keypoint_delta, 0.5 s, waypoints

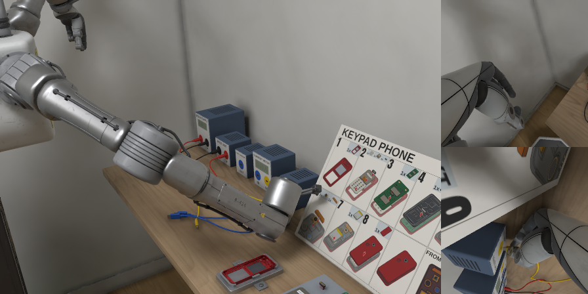R 115 629 1137, 3 3 100, -6 100 -3, 0, tips 18 48 131, 17 65 136, 7 49 67, -11 47 60. L -456 238 1481, 8 100 -3, 12 -4 -99, 10, tips 17 -32 122, 18 -69 123, 7 -47 80, -11 -43 71. Base. Camera 670, -3 38 92, 100 8 0

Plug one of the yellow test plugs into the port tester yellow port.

R496480501508536499508535493t501514494i505476491m500500500r500500499 L501500500498500504499500495t500501500i500500500m500500500r500500500 B500500500
